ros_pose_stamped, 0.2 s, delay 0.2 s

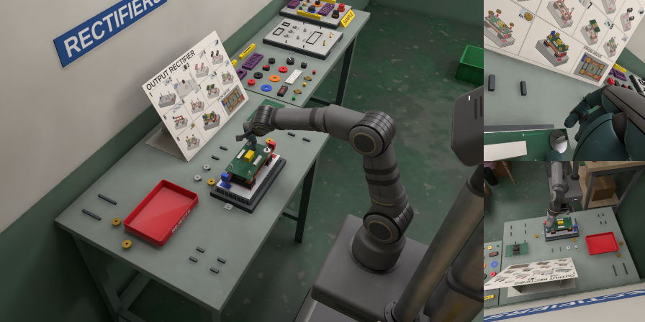R 540 -118 96, 1 0 -100, 71 -70 0, 19, tips 14 17 91, 14 61 92, 6 36 58. Base. Camera 65 777 1032, 35 -62 -71, -87 -49 0
pose: {position: {x: 0.5405, y: -0.1185, z: 0.0957}, orientation: {x: 0.923, y: 0.385, z: 0.003, w: 0.001}}
gripper: {position: 0.0187}
thumb: {thumb_x: 0.0139, thumb_y: 0.0171, thumb_z: 0.0909}
index: {index_x: 0.0140, index_y: 0.0608, index_z: 0.0919}
middle: {middle_x: 0.0056, middle_y: 0.0362, middle_z: 0.0579}
base: {forward: 0.0000, left: 0.0000, turn_left: 0.000}

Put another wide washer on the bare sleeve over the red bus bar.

pose: {position: {x: 0.5430, y: -0.1166, z: 0.1174}, orientation: {x: 0.923, y: 0.385, z: 0.003, w: 0.001}}
gripper: {position: 0.0196}
thumb: {thumb_x: 0.0132, thumb_y: 0.0173, thumb_z: 0.0908}
index: {index_x: 0.0139, index_y: 0.0617, index_z: 0.0918}
middle: {middle_x: 0.0056, middle_y: 0.0362, middle_z: 0.0619}
base: {forward: -0.0002, left: 0.0000, turn_left: 0.000}
